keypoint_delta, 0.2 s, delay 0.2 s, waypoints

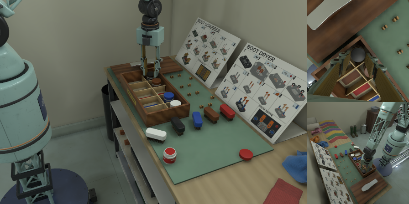R -13 638 1234, 0 100 0, 92 -1 -39, 49. Base. Camera 1525, 0 56 83, 100 0 0

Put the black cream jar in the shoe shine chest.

R500503500509500496491500503 B500500500
